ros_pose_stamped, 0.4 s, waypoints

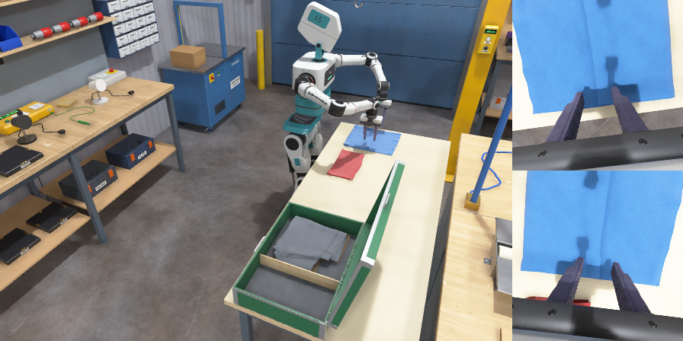R 467 -91 75, 3 15 -99, 100 0 3, 50. L 468 129 74, 2 -16 -99, -100 1 -2, 50. Base. Camera 842 -2290 1319, -40 72 -57, 89 46 -4
right_pose: {position: {x: 0.4669, y: -0.0907, z: 0.0749}, orientation: {x: -0.705, y: -0.705, z: -0.064, w: 0.045}}
right_gripper: {position: 0.0500}
left_pose: {position: {x: 0.4675, y: 0.1291, z: 0.0738}, orientation: {x: 0.702, y: -0.708, z: 0.064, w: 0.047}}
left_gripper: {position: 0.0496}
base: {forward: 0.0000, left: 0.0000, turn_left: 0.000}

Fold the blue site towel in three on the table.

right_pose: {position: {x: 0.5300, y: -0.0986, z: 0.0872}, orientation: {x: -0.705, y: -0.706, z: -0.050, w: 0.048}}
right_gripper: {position: 0.0320}
left_pose: {position: {x: 0.5309, y: 0.1369, z: 0.0858}, orientation: {x: 0.703, y: -0.708, z: 0.049, w: 0.051}}
left_gripper: {position: 0.0316}
